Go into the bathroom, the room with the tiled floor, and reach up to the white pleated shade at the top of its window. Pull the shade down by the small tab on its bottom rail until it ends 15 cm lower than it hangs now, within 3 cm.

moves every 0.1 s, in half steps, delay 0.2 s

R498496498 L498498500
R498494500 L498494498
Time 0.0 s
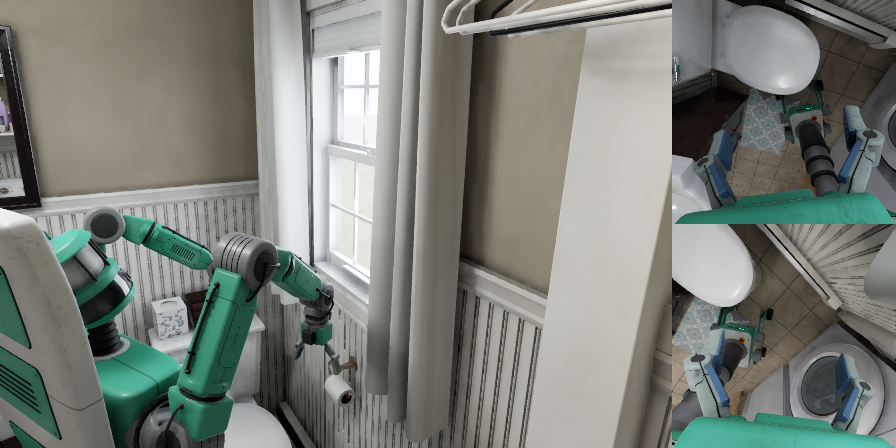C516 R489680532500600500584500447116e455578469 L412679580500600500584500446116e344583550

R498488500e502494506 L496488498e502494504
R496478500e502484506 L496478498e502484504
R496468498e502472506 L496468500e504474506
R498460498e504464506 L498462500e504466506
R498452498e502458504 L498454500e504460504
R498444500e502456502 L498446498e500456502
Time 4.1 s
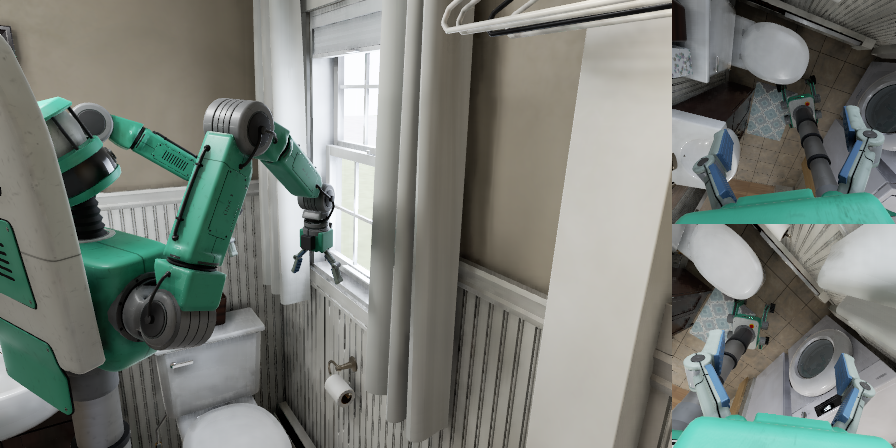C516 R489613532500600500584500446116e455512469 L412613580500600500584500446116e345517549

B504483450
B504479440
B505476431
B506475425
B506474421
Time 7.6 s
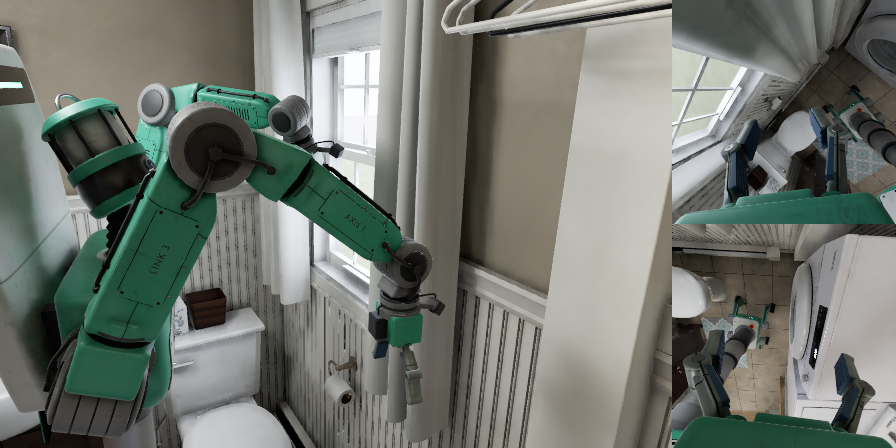C516 R527613422500600500531500405116e461512395 L495556522536591519482527405057e396507544

L493404562527520482492e500530572
L494408564529520482500e504534568
L494408568529518480493e508536564
L494410568529518480500e507536558
L494412570529516480500e498528544
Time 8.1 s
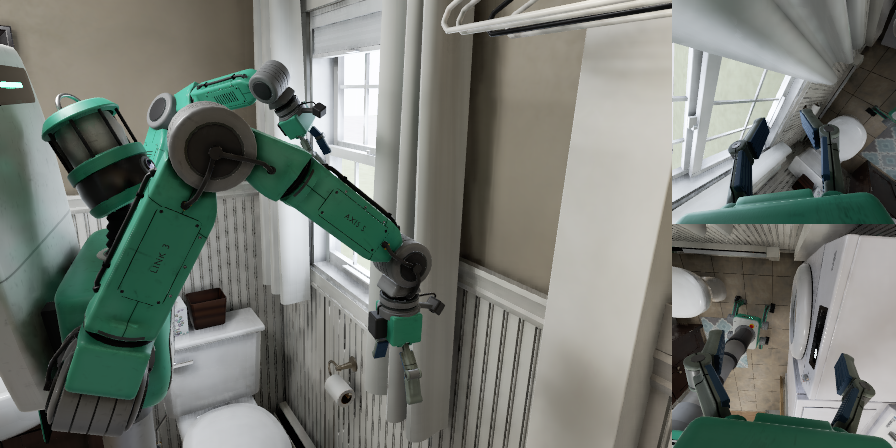C516 R527613422500600500531500405116e462512395 L493532538555578529471551419041e393514563

L496414572531516482500e496526538
L494414574531514482500e492520533
L496416576531512480500e485516527
L496416576533512480500e481512521
L494418578533510480500e481514519
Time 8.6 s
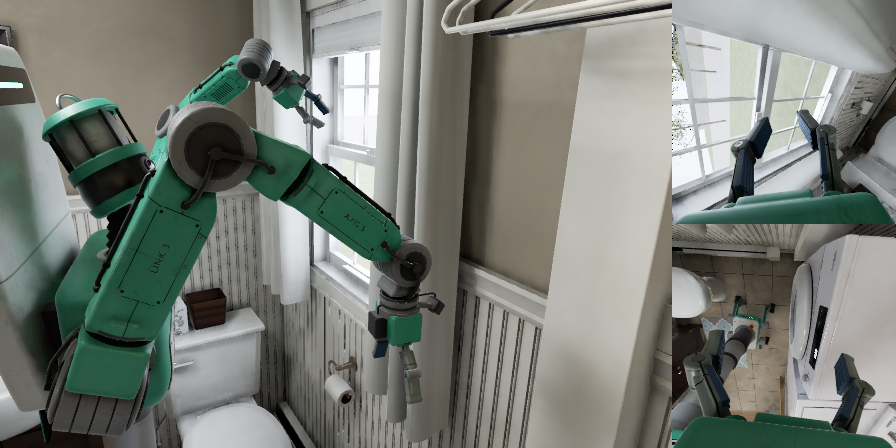C516 R527613422500600500531500405116e461512395 L492510557572559538471574440034e392521575

L494418578533508480500e483514521
L494422580533508480500e487514521
L497422582533508480500e491516521
L497424582533506480500e495516518
L495424582531504480500e499516518
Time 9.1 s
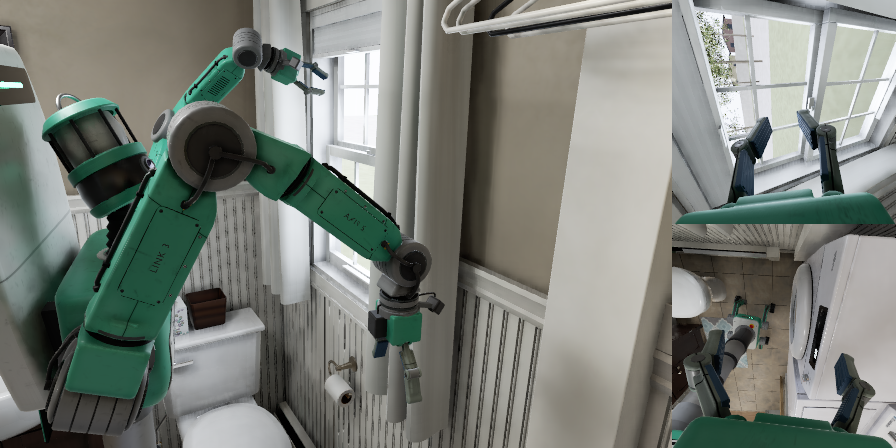C516 R527613422500600500531500405116e461512395 L491489578583534544481592466034e387524581

L495426582531502480500
L496428580531502480500
L497446560525502485500
L498464536515500489500
L499480510508500494500
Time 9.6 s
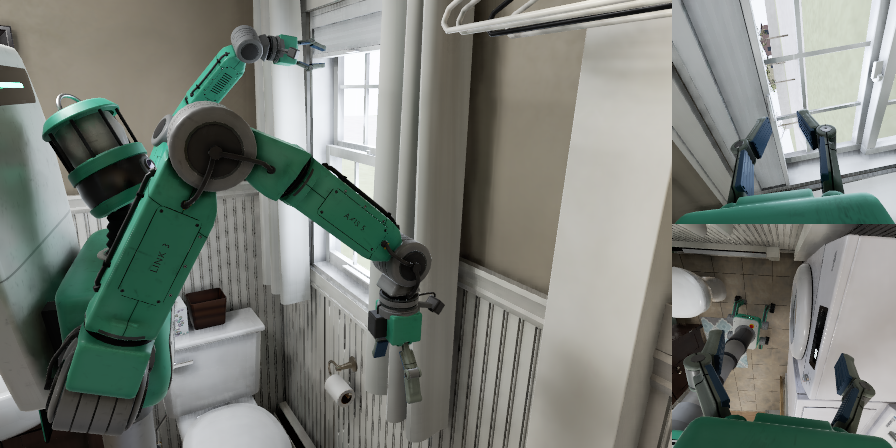C516 R527613422500600500531500405116e461512395 L490471601588508547495600493034e385528585

L500490496
hold
hold
hold
hold
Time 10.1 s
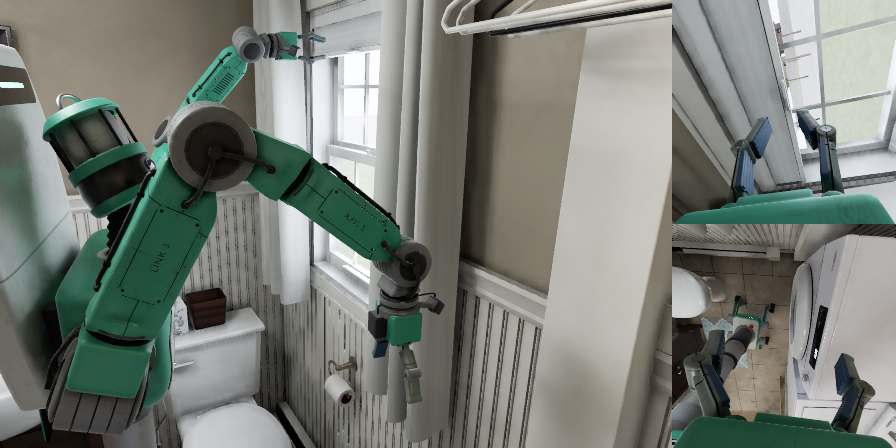C516 R527613422500600500531500405116e462512394 L490466607588500547500600500034e386529585

L498494494
L496492492
hold
hold
L498496494
hold
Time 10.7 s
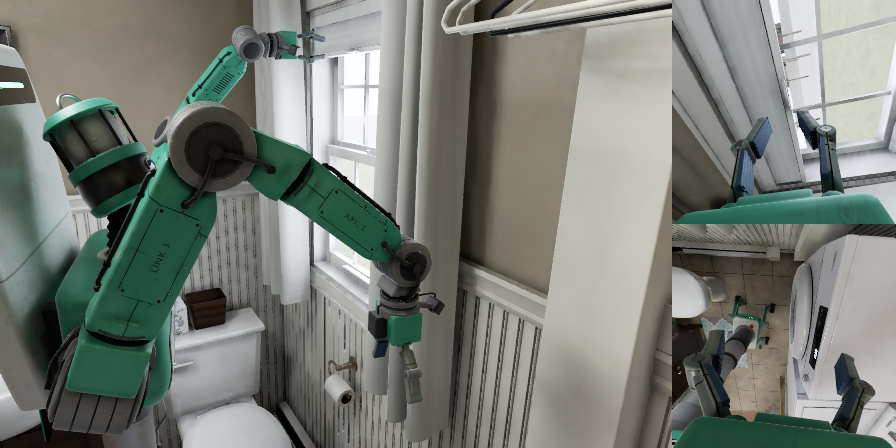C516 R527613422500600500531500405116e462512394 L490466606588500547500600500034e386528585

L502498496
L512498503
L527500513
L547502521
L560504529e559502487
L562502529e567502482
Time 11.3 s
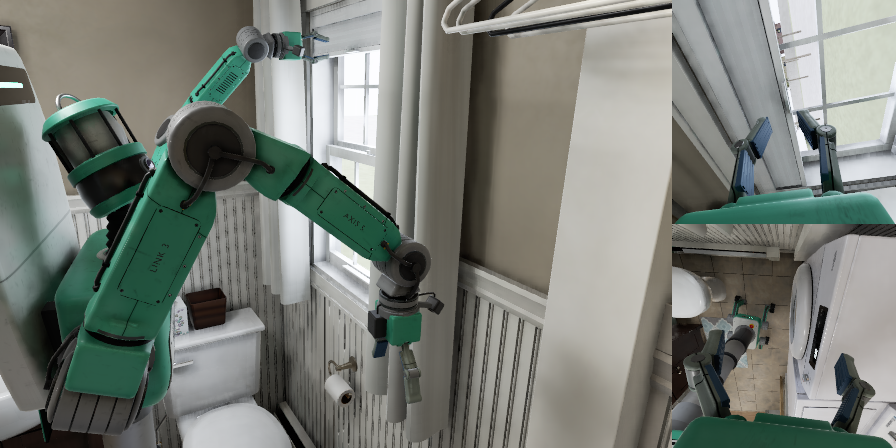C516 R527613422500600500531500405116e462512395 L494466609588500547500600500034e388528584

L556500527502500500500e563502480
L543496520
L529496514
L518494507
L510496503
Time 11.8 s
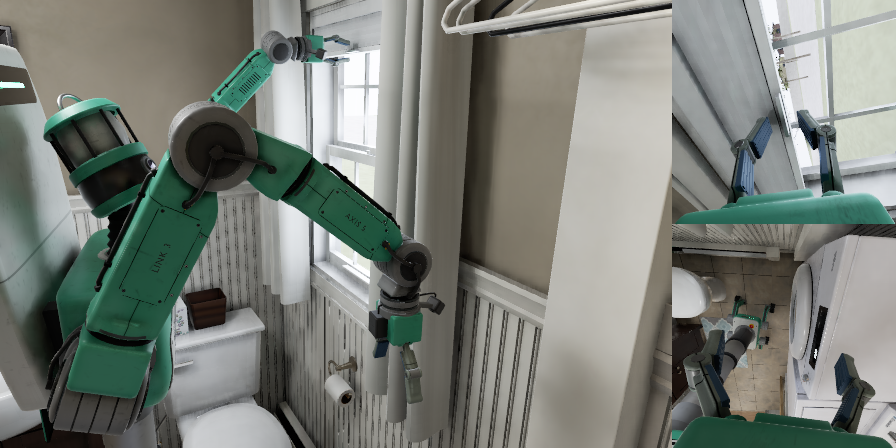C516 R527613422500600500531500405116e461512395 L509467616589500547499600500034e402528580

hold
hold
hold
L496496496500500500466
hold
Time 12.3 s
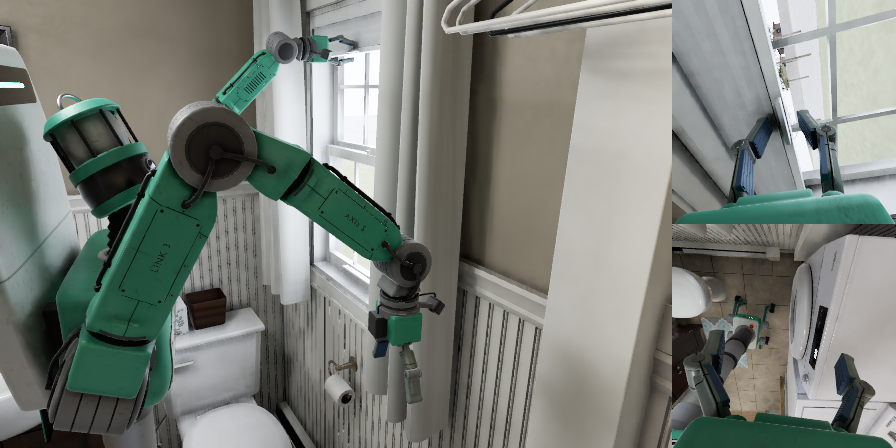C516 R527613422500600500531500405116e461512394 L511467618588500547500600500034e406528578

hold
hold
hold
hold
L498496494
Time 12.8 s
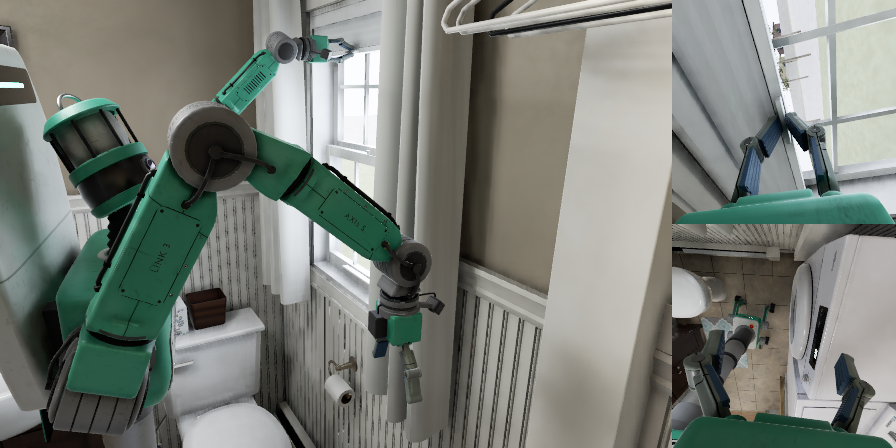C516 R527613422500600500531500405116e461512395 L511467618588500547500600500007e406528578

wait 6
L498504492
L498516492
L498538492
L498558492
L498574494e465538550
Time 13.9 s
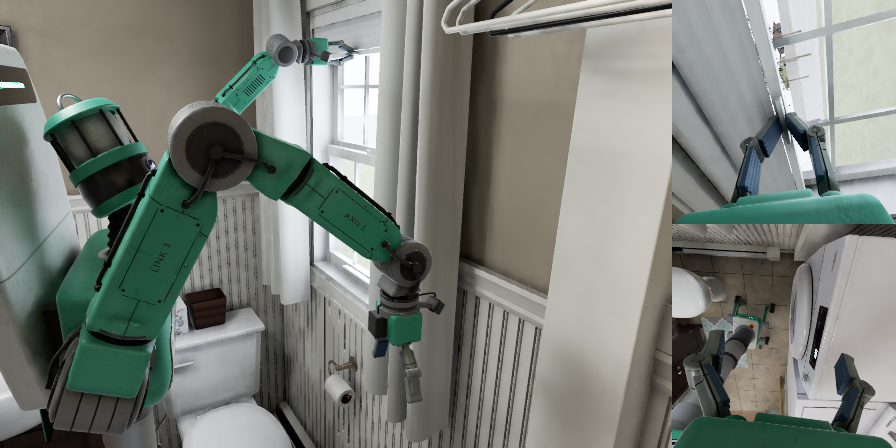C516 R527613422500600500531500405116e461512394 L511470618588500547500600500006e404528579

L498584494500500502500e467544552
L498588494e469544548
L498588494e472542542
L498580494e478540533
L498570494e483536527
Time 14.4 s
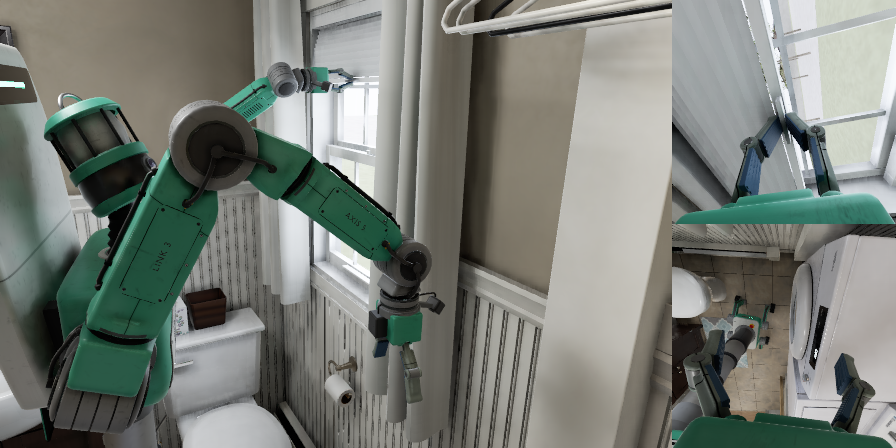C516 R527613422500600500531500405116e461512394 L511490618588499548501600500007e394537591

L498548492
L498530492
hold
L498502494
hold
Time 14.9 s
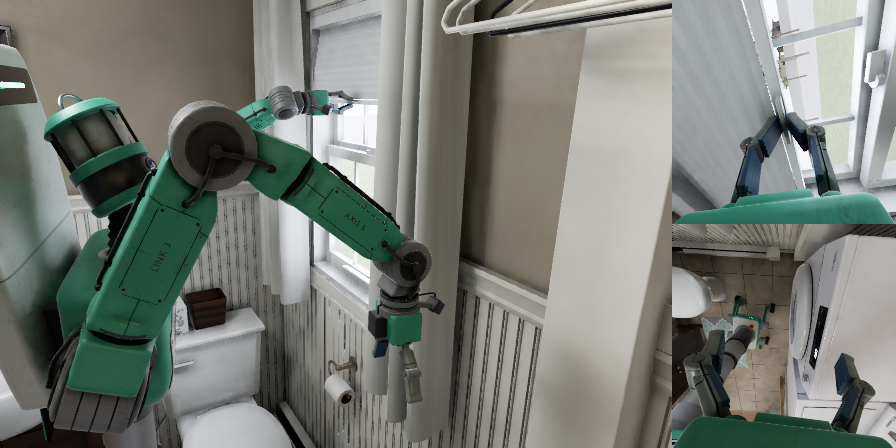C516 R527613422500600500531500405116e461512394 L511505618588500548500600500006e389544597

hold
L498496494500502500533
hold
hold
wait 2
L496496496
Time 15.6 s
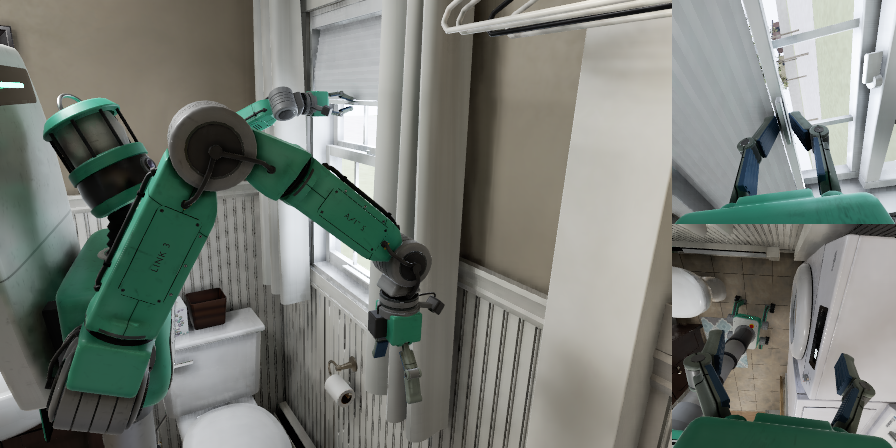C516 R527613422500600500531500405116e461512394 L511505617588500547500600500027e389545598

L490496493
L479496487
L459494476
L432494462
L413494451
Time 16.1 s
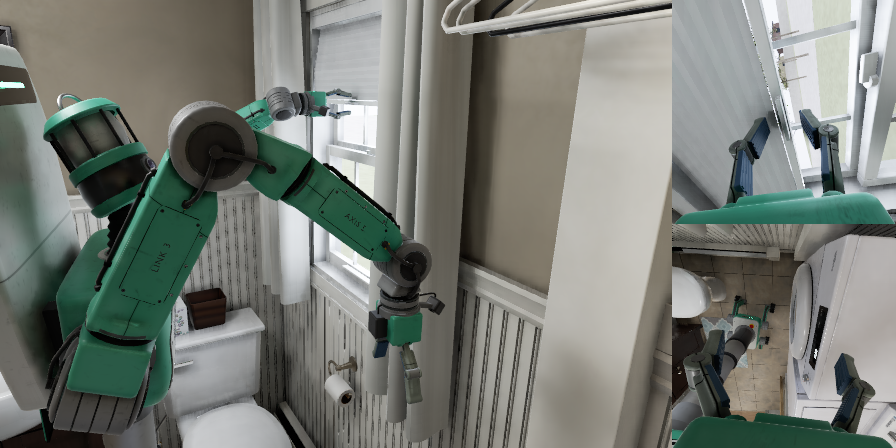C516 R527613422500600500531500405116e461512394 L509505616588500547500600500040e387545598

L407496449e447524517
L423496456e463526514
L448498469e483524513
L475498481500500502500e498516508
L491496490
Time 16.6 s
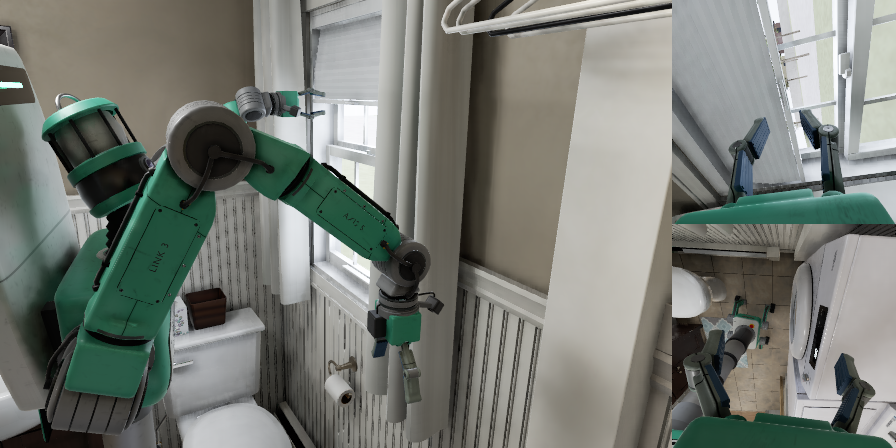C516 R527613422500600500531500405116e462512394 L489505606588500547500600500040e374550602

L498496494
hold
hold
hold
hold
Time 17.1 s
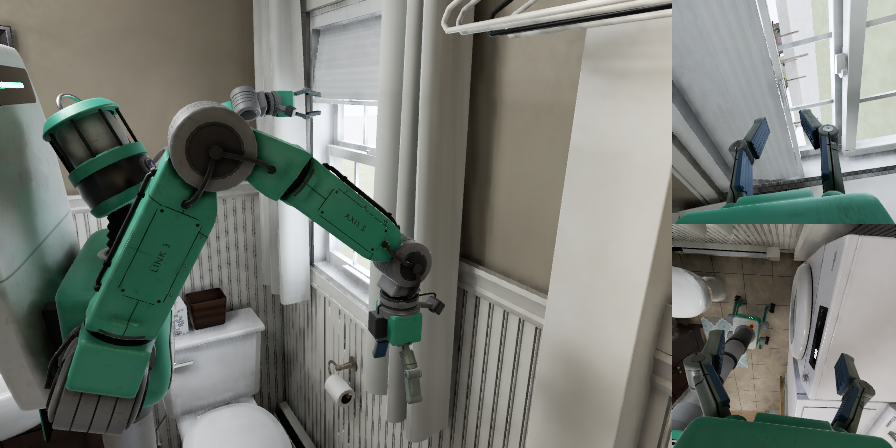C516 R527613422500600500531500405116e462512394 L487505605588500547500600500040e374552603

hold
L498498498
hold
hold
hold
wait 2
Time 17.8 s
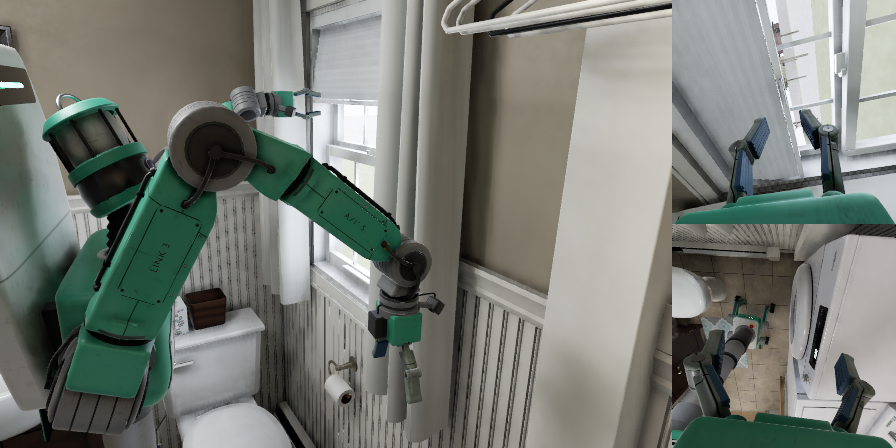C516 R527613422500600500531500405116e462512394 L487505605588500547499600500040e374552603

hold
hold
hold
hold
hold
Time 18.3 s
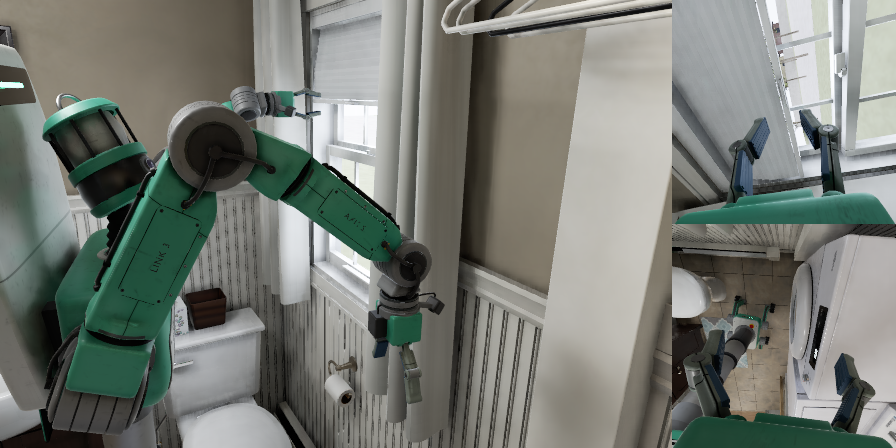C516 R527613422500600500531500405116e462512394 L487505605588500547499600500040e374552603

done
